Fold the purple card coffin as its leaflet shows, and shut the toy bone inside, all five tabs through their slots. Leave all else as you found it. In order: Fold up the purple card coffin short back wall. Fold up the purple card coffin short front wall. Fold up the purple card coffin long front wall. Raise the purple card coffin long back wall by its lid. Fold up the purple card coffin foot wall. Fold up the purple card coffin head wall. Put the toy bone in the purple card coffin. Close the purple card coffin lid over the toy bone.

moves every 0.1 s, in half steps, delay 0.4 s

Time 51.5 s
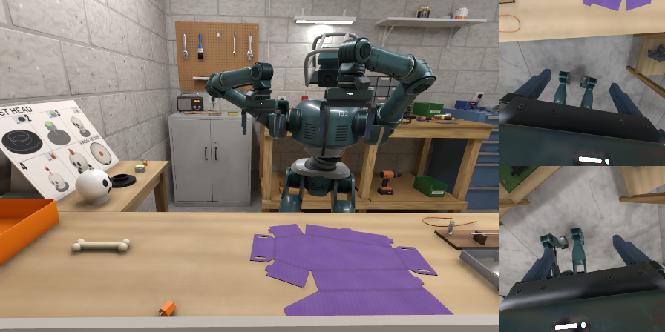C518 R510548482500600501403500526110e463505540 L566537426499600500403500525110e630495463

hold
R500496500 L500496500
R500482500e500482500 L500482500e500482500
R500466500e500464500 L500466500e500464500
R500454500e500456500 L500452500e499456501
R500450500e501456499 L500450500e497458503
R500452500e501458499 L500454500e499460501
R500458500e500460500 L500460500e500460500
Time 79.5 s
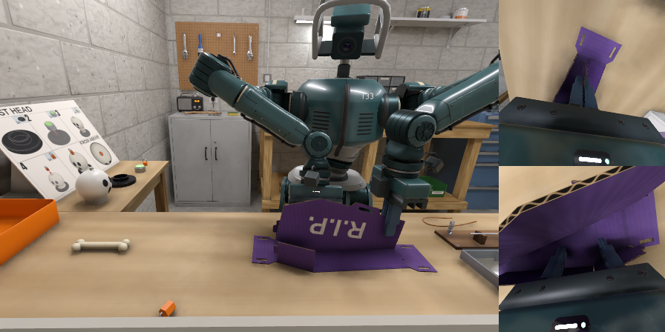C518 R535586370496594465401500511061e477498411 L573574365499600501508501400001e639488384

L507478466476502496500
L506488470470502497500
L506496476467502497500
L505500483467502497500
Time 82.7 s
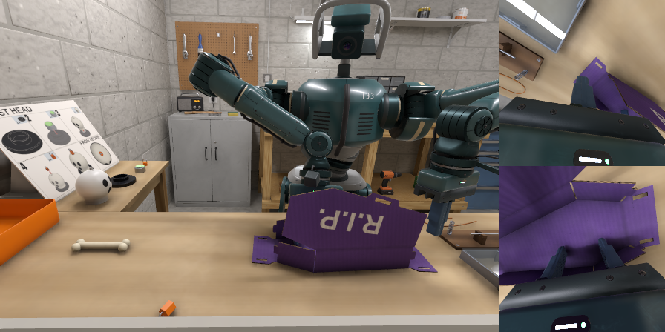C518 R535586370496594465401499511061e477498411 L595573362499600498406498466000e662495388

L500554500
L499544499
L496528499
L487512499
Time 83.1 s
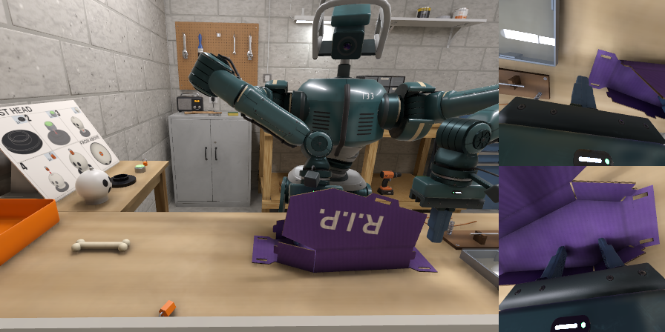C518 R535586370496594465401499511061e477498411 L598581365500600499400500507000e665500387

L477504501
L482504499
hold
hold
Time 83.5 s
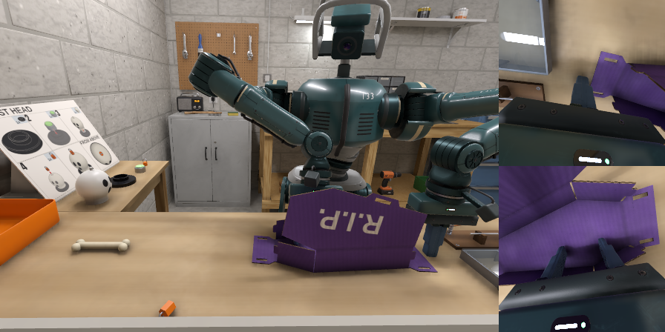C518 R535586370496594465401499511061e477498411 L597587365500600499400500507000e663503385

L493498502501498501500e499492501
L493494504
L492486503500498503500
L489480503
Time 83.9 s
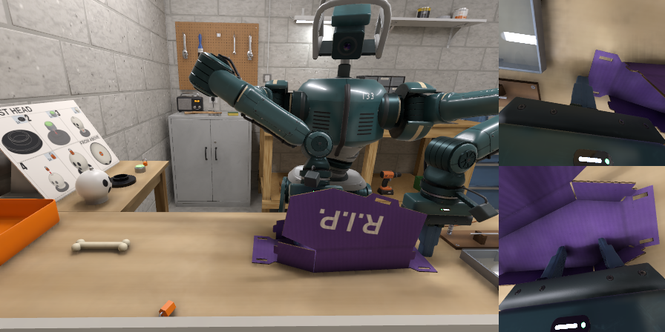C518 R535586370496594465401499511061e476498411 L595587365501600500400501507000e661503384

L484474502
L477470501499500501500
L469476495487500502500
L464486488475502504500
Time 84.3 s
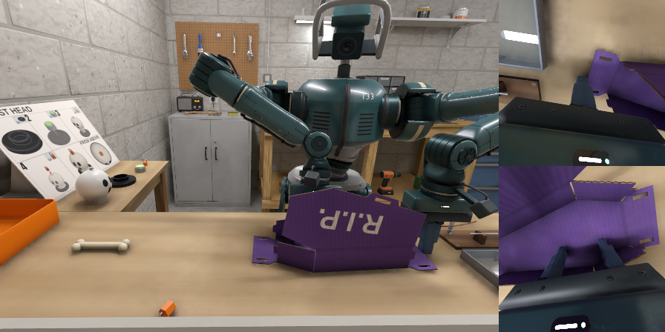C518 R535586370496594465401499510061e476498412 L595584366501600499400501505000e661501385

L463496484473502505500
L466504484479500505500
L483502489487498502500
hold
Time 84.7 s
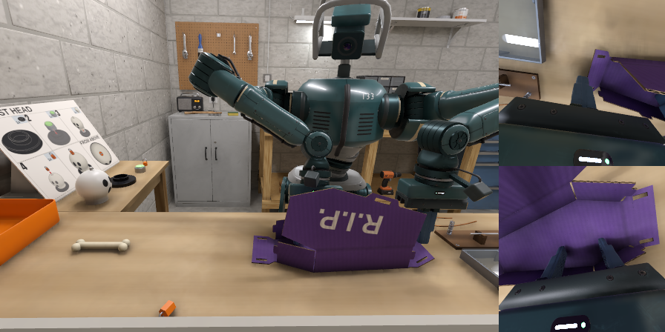C518 R535586370496593465401499511061e476498412 L590578365501599490400501506000e658497385

L500500497499500501500
hold
hold
hold
